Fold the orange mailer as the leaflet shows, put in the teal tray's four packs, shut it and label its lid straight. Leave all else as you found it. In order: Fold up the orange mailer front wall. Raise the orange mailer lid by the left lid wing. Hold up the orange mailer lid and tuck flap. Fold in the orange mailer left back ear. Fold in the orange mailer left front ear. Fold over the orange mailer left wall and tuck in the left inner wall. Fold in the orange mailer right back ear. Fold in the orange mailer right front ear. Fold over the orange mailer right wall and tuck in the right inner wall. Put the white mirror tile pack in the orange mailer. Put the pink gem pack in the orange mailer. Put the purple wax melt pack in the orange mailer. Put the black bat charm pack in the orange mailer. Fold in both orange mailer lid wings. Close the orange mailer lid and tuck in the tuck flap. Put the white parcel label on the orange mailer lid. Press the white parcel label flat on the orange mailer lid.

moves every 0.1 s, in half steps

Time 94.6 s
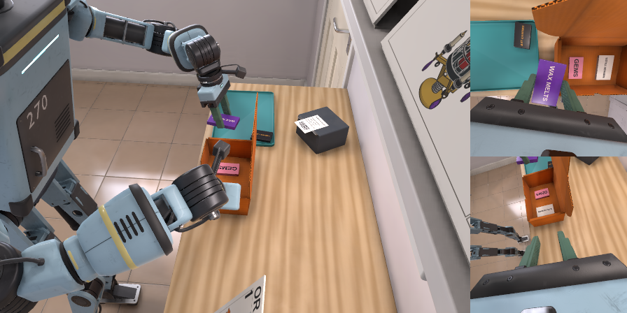C542 R490657391506576564600499491036e417626322 L493675478525597494474501403049e443645545

L494506380499464498500e539510386
L495506367e536500383
L494506363e528496380
L493516367
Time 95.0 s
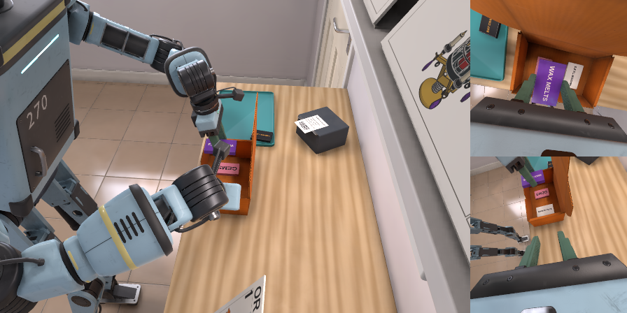C542 R490658391506576564600500491036e417626323 L492677450526597498490501400049e451646519

L500540397
L507568431
L510582466498500501500
L510576492
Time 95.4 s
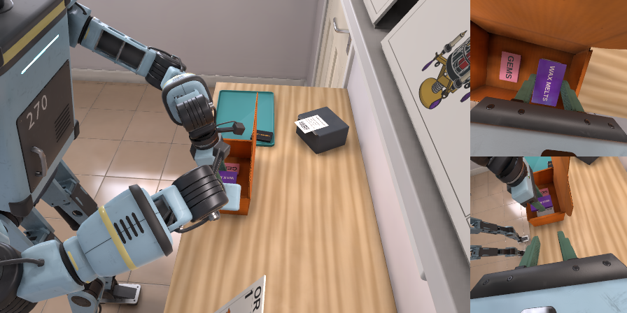C542 R490658391506576564600499491036e417626322 L492690433526597499491501400049e449649504

L507558502
L503540503500500500514
L501520502500500500512
hold
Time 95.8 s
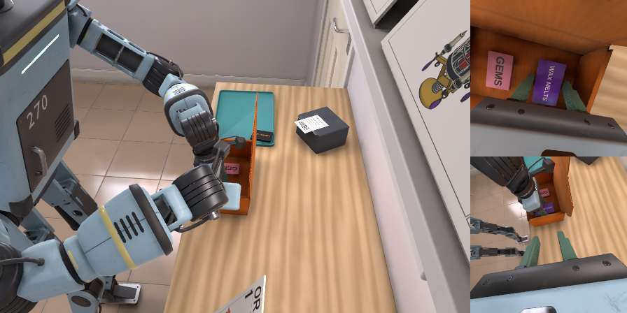C542 R490657391506576564600499491036e417626322 L493699433526597498491501400061e447653504

hold
L500500500
hold
hold
L498470501
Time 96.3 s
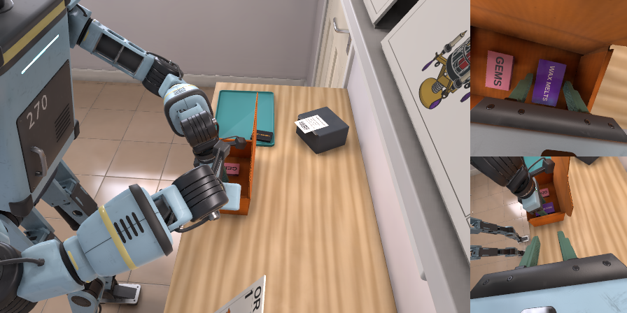C542 R490658391506576564600499491036e417626322 L493698434526597498491501400061e447653504

L495436504500500500504e516474509
L488408520e522466524
L485402544
L494430588
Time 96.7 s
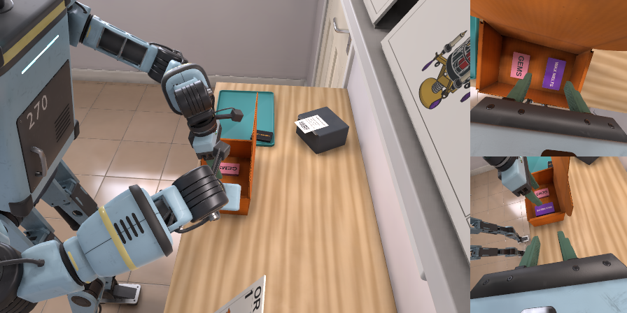C542 R490658391506576564600499491036e417626322 L491679440526596498490500400065e451647509

L502466626500500500503
L507490645
L512492646501500502487e472492625
L525484636501504502500e473476612
